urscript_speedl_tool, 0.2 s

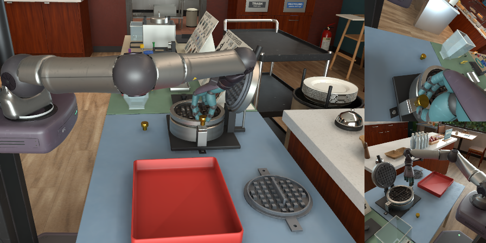R 80 462 992, 0 100 0, -78 0 63, 19, tips 15 29 124, 25 63 126, 6 64 125, -10 43 56, -22 41 51. Base. Camera 581, 1 44 90, 100 -2 0

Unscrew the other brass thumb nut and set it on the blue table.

speedl(in_tool([0.033, 0.010, -0.069, -0.01, -0.01, 0.64]), a=5)
rq_move(243)
set_thumb([0.000, 0.000, 0.000])
set_index([0.000, 0.000, 0.000])
set_middle([0.000, 0.000, 0.000])
set_ring([0.000, 0.000, 0.000])
set_little([0.000, 0.000, 0.000])
set_base([0.000, 0.000, 0.00])
